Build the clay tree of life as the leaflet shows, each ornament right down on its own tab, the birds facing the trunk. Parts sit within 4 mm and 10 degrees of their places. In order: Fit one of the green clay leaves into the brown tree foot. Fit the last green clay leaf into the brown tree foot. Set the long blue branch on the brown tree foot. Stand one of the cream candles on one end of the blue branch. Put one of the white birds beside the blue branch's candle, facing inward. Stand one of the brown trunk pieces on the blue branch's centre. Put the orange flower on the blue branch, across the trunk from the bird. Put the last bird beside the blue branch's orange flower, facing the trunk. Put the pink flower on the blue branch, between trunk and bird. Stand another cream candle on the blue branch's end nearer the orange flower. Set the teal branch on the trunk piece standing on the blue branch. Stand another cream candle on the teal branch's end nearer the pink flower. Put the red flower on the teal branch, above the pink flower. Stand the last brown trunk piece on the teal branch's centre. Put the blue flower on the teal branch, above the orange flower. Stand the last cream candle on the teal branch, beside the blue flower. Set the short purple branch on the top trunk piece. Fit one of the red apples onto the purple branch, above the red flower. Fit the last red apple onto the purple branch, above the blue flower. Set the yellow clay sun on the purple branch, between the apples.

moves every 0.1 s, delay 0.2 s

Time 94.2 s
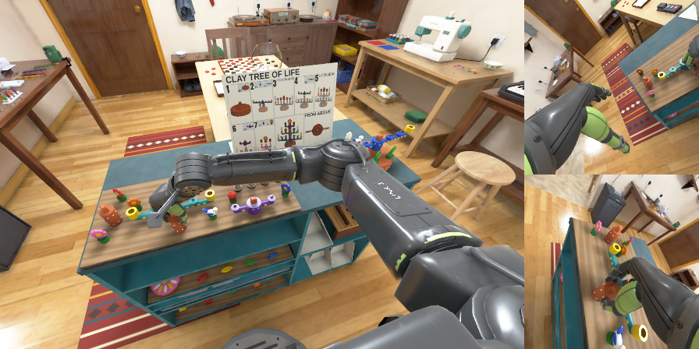C544 R441620327500600500406500535032t515521625i524567626m506569625r490540566l478539560e541571330 L379568286500600500531500405096t515512623i521394624m504394625r487393622l472396602e372553196

Rt501512498m500494499l501500497
Rt501512497i499494498m500494498r500500497l501500497
Rr500500497
Rt501513497m500494498r500500497l500500498
Ri499494499r500500497l500500498
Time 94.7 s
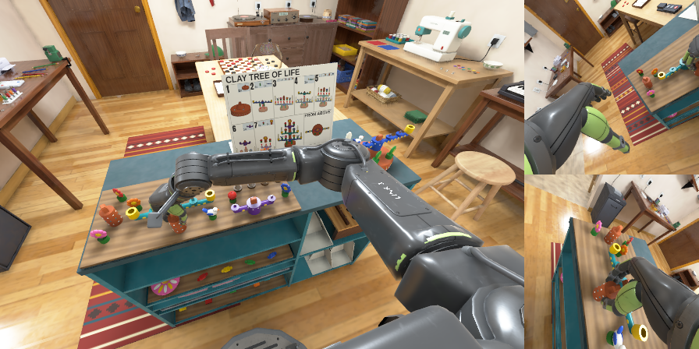C544 R441620327500600500406500535029t515523624i524567625m506567625r490540562l479539556e540571330 L379568286500600500531500405096t515512623i521394624m504394625r487393622l472396602e372553196

Rt500514497l500500498
R503489500i499493499m500493498r500501497l500501498
R505471501t501515497i499493498l500501498
R516460507500504500500t501516496i499492498m500492497l500501498e510477505
R534461515500511500500t501517496r500501499e528475506
R548468521500515500500t501518496i499491498m500491497l500501499
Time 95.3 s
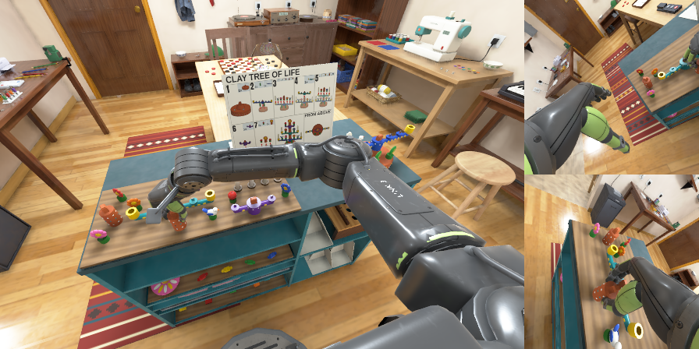C544 R443613328500600500406500535029t515524624i524567625m506567625r490541557l478541552e543566331 L379569286500600500531500405096t515512623i521394624m504394625r487393622l472396602e372553195

R555476524500516500500t501518495r499501499
R556481525500516500500r499501499
R556483525500515500500r499502499
R557484526500515500500
R558485526499516500500e546489487
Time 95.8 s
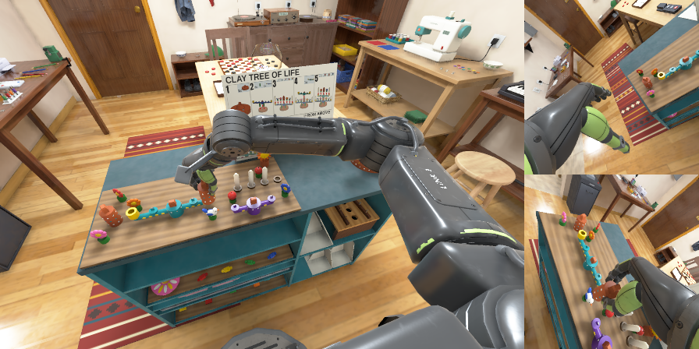C544 R466600339500600500418500557028t515524624i524567625m506567625r490542556l478542551e562560332 L379569286500600500531500405096t515512623i521394624m504394625r487393622l472396602e371553196

R557485525499516500500
R557485525500516499500
R557484526500516499500
R557484526500515500500
R557485525500515500500
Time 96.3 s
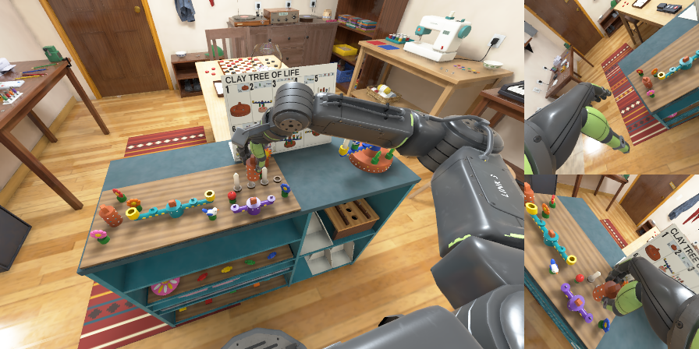C544 R496592354500600500438500579028t515524624i524567625m506567625r489543556l478542551e587556325 L378569286500600500531500405096t515512623i521394624m504394625r487393622l472396602e371553195

R557485525500516500500
R557485525500516500500e524492481
R557484526500515500500
R556484525500515500500
R556486525500516500500
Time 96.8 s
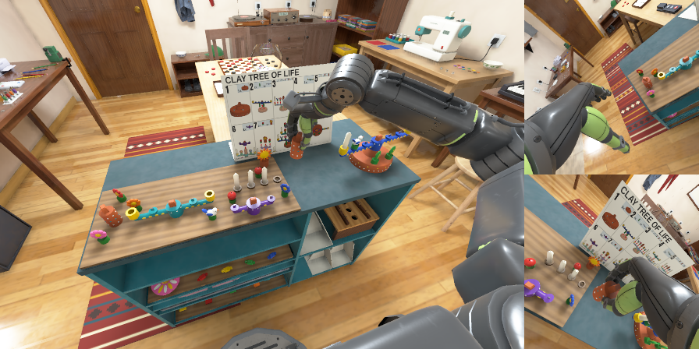C544 R526585369500600500464500593028t515524624i524567625m506567625r489543556l478542551e603554314 L378569286500600500531500405096t515512623i521394624m504394625r487393622l472396602e371553195

R557484526500516500500
R556484526500516499500
R556485525500516499500
R556485525501515500500t502518495
R556485525501516500500e499493500
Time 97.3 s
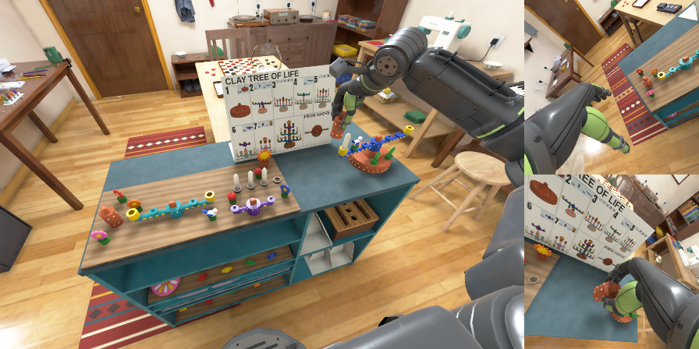C544 R557577384500600499493501600028t515524624i524567625m506567625r489543556l478542551e609552307 L378570286500600500531500405096t515512623i521394624m504394625r487393622l472396602e371553195

R556486525500516500500e495492505
R555490525500515499500e493495506
R555497526501515499500e491495509
R546511522501513499500
R531528515501508499500
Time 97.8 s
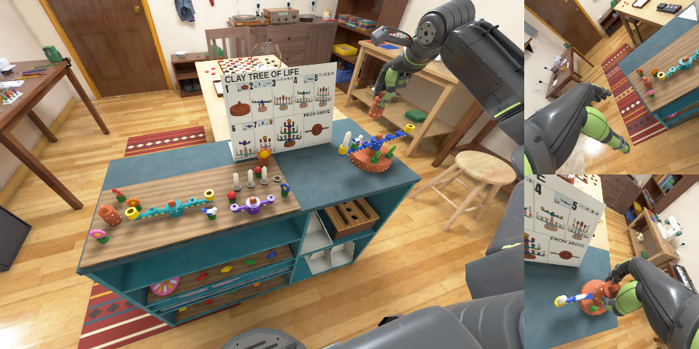C544 R590569400499600499525501597028t515524624i524567625m506567625r489543556l478542551e607548309 L378568286500600500531500405096t515512623i521394624m504394625r487393622l472396602e371553196

R517536508
R507534503
R501526500
R498518499
R499510499
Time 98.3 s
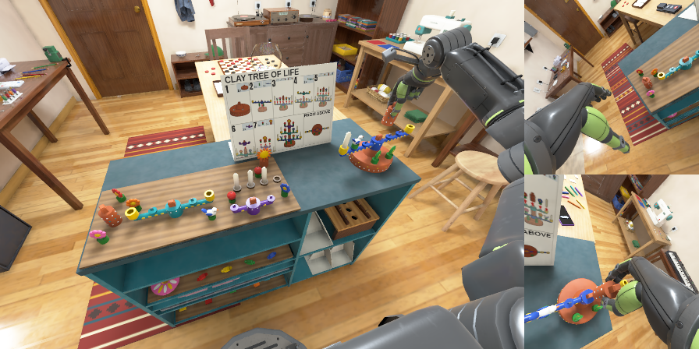C544 R603585406500600500535500594028t515524624i524567626m506567625r489543556l478542551e608553309 L378568286500600500531500405096t515512623i521394624m504394625r487393622l472396602e371553195

R500506499
R500503500
R499502499
R499501499
R500501499
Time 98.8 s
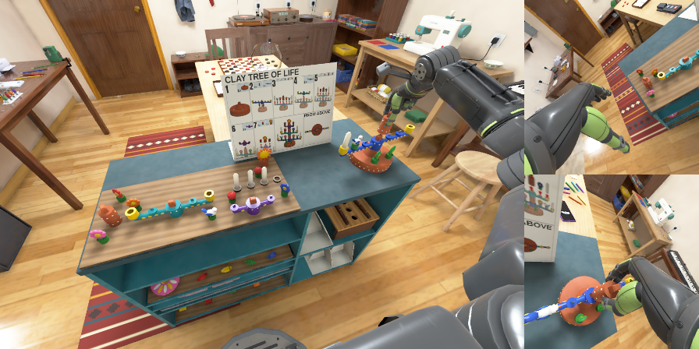C544 R603590406500600500534500594028t515524624i524567626m506567625r489543556l478542551e608554308 L378568286500600500531500405096t515512623i521394624m504394625r487393622l472396602e371553195

hold
hold
R500499499
hold
hold
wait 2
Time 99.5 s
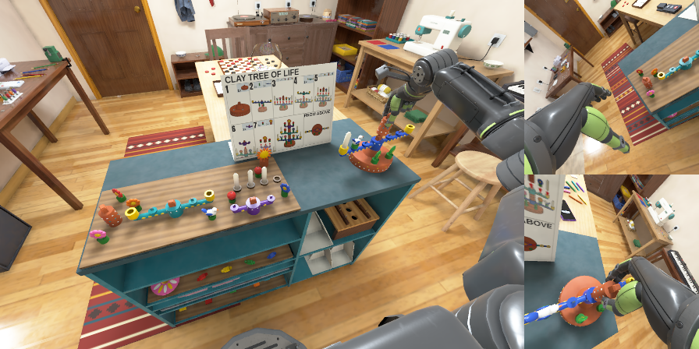C544 R603591406500600500534500594028t515524624i524567626m506567625r489543556l478542551e608554308 L378568286500600500531500405096t515512623i521394624m504394625r487393622l472396602e371553195

R499498499
R498498499
hold
Rt503517495i498491497
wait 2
R500499499500501499500
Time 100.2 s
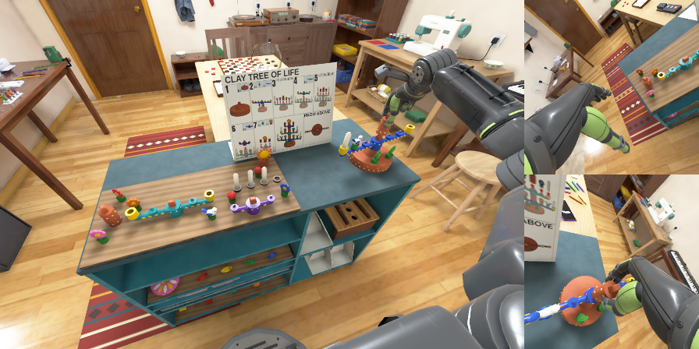C544 R602591406500600500534500594028t516524624i524567625m506567625r489543556l478542551e608554308 L378568286500600500531500405096t515512623i521394624m504394625r487393622l472396602e371553195

R499500501501501498500
R499501501501500498500
R499503500t500518496
R500503499
R500503499
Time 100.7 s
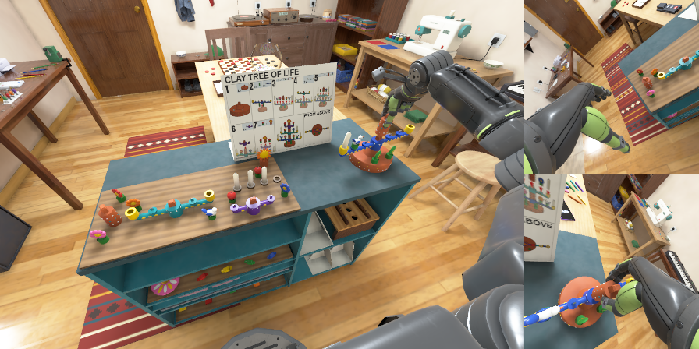C544 R602592406502600501535498594028t517524624i523567625m506567625r489543556l478542551e608555308 L378568286500600500531500405096t515512623i521394624m504394625r487393622l472396602e371553195

R500504499
R500504499
R500504499
R500503499
R500503499
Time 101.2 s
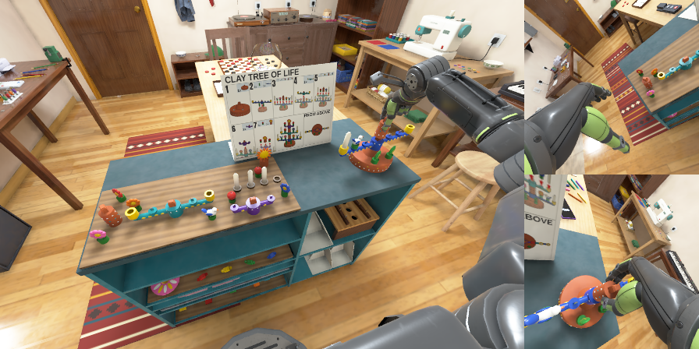C544 R602595406502600501535498594028t516524624i523567625m506567625r489543556l478542551e608556308 L378568286500600500531500405096t515512623i521394624m504394625r487393622l472396602e371553195

R500503500
R500504500
R500504499
R500503499
hold
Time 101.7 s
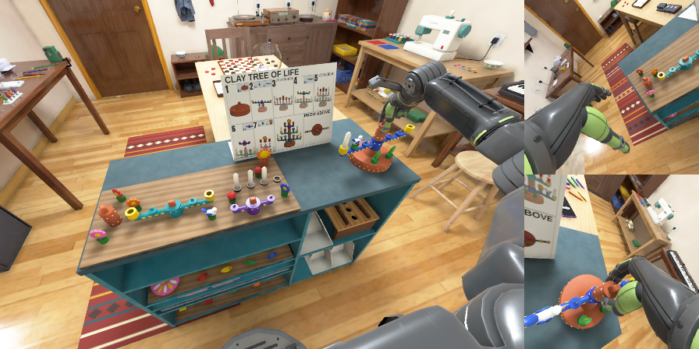C544 R602598406502600501535498594028t516524624i523567625m506567625r489543556l478542551e608557308 L378568286500600500531500405096t515512623i521394624m504394625r487393622l472396602e371553195

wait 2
Rt500509498i500496499m500496498
Rt500501500i500499500m500499500
Rt500498500i500502500m500502500
Rt500496500i499504500m500504500
Rt500494500i500508500m500509500r500499502l500499501
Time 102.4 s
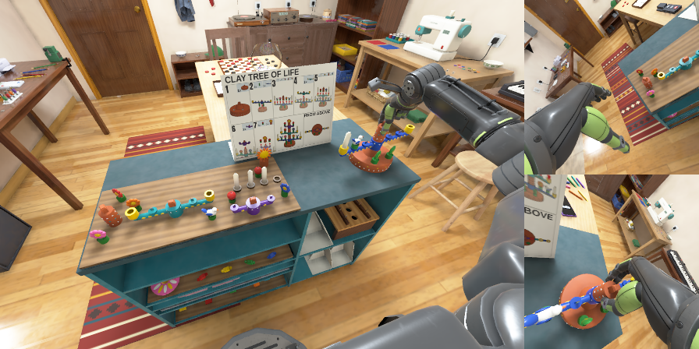C544 R602599406502600501535498594030t516523624i524567625m506568625r489543556l478542551e608557308 L378568286500600500531500405096t515512623i521394624m504394625r487393622l472396602e371553195

Ri500507500r501497503l500500503
Rt500498500r500499505l500499503
Rm500501500r500499503l501498506
Rr500501505
Rr500499505l500500503
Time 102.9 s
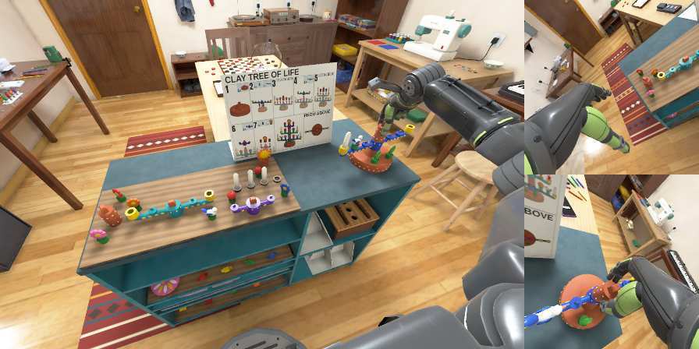C544 R602598406502600501535498594045t515517624i524576625m506577625r490541559l478541554e608557308 L378568286500600500531500405096t515512623i521394624m504394625r487393622l472396602e371553195

Rl500500502
Rr500500502
Rr500500501
R500492499l501500501
R500481499
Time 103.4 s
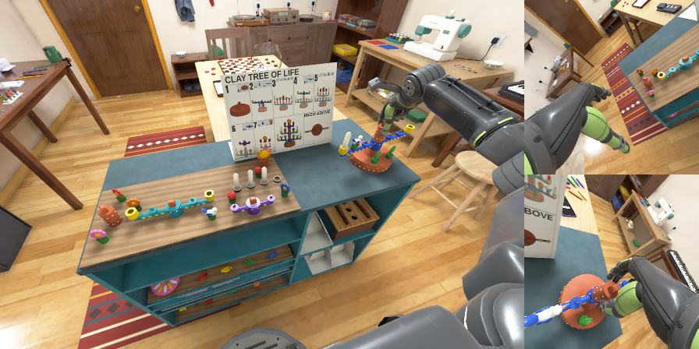C544 R602598406502600501535498594044t516517624i524576625m506577625r490541565l478539559e608557308 L378568286500600500531500405096t515512623i521394624m504394625r487393622l472396602e371553195

R499471499
R499467499e498488504
R500468499e496487503
R500471499
R500480498
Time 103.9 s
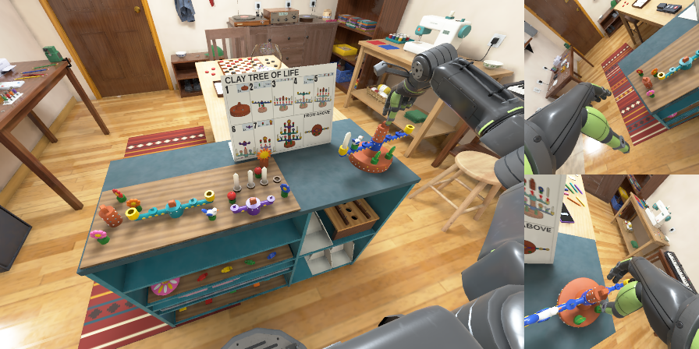C544 R602587406502600501535498594044t516517624i524576625m506577625r490540566l479539560e608554309 L378569286500600500531500405096t515512623i521394624m504394625r487393622l472396602e371553195

hold
R500498499
hold
hold
B500502500
B500509500
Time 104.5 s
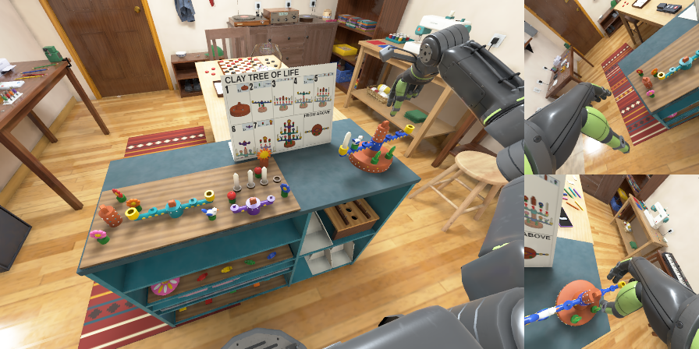C544 R602580406502600501535498594044t516517624i524576625m506577625r490540566l479539560e607551310 L378569286500600500531500405096t515512623i521394624m504394625r487393622l472396602e371553195

R499498499 B500520500
B500531500
B500540501
B499548501
B499555501
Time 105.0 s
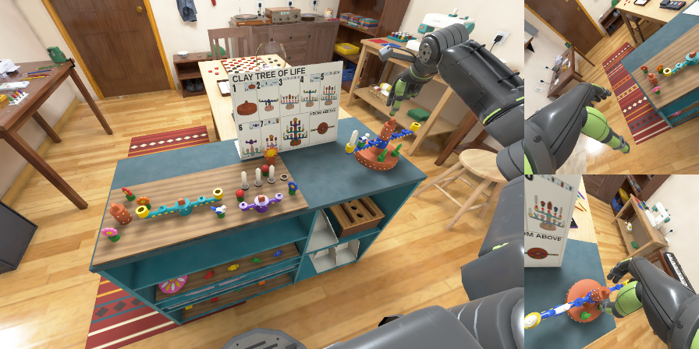C544 R601580406502600501535498594044t516517624i524576625m506577625r490540566l479539560e607551310 L377568285499600500531500405096t515512623i521394624m504394625r487393622l472396602e372553195

B500559501
B500562501
B499564500
B499565500
B500563501
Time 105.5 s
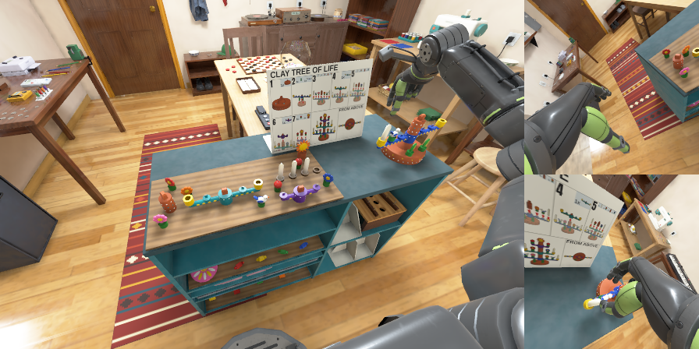C544 R602580406502600501535498594044t516517624i524576625m506577625r490540566l479539560e610551311 L378569286500600500531500405096t515512623i521394624m504394625r487393622l472396602e374553196

B500560501
B500555501
B500548501
B500539501
B499530500
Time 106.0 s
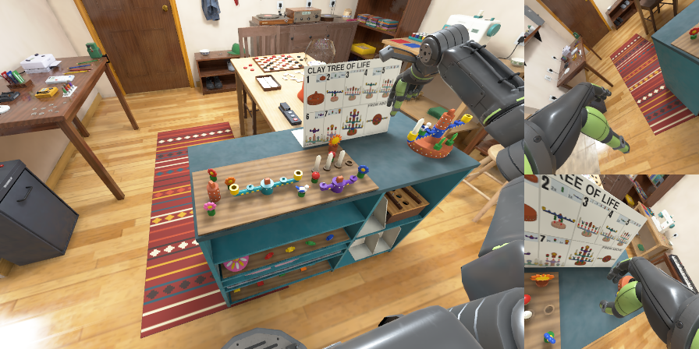C544 R602580406503600501535498594044t516517624i524576625m506577625r490540566l479539560e610551311 L378569286500600500531500405096t515512623i521394624m504394625r487393622l472396602e374553196

B499520500
B500510500
hold
hold
hold
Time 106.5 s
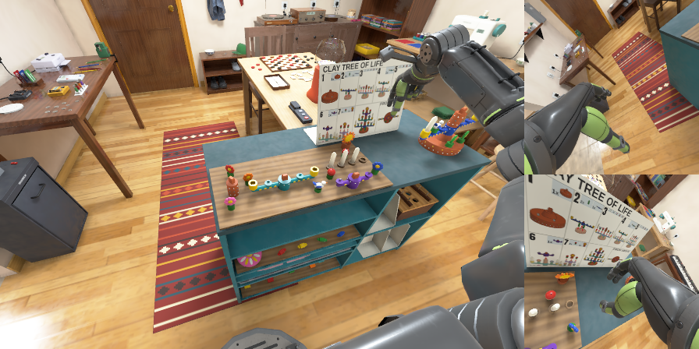C544 R603580406503600501535498594044t516517624i524576625m506577625r490540566l479539560e608551310 L379569286500600500531500405096t515512623i521394624m504394625r487393622l472396602e372553196

hold
hold
R480503493t500501500m500499500
R462509488t500507499i500497500m500497499r500500499l500500499
R449514484t499502500m500497500r500500501l500499500
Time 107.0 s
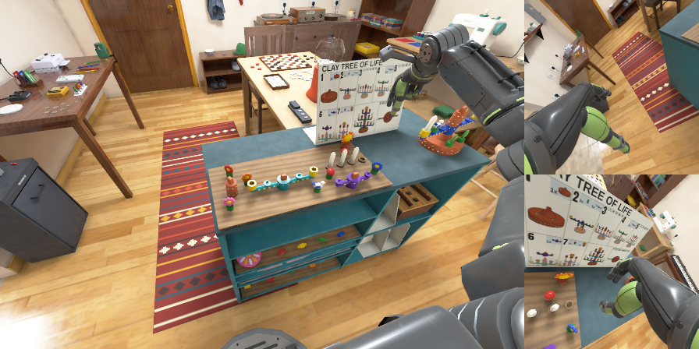C544 R599581405502600501535498594044t516517624i524576625m506576625r490540566l479539560e607551310 L378569286500600500531500405096t515512623i521394624m504394625r487393622l472396602e371553195

R442515483500501500500t500507499i500497499m500497499r500500499l500500499
R438515482t500498500i500499500m500500501r500500501l500500501
R437516481499500501500i500501500e488504512
R439516481i500501501e485502514
R439516482499501501500e480503517
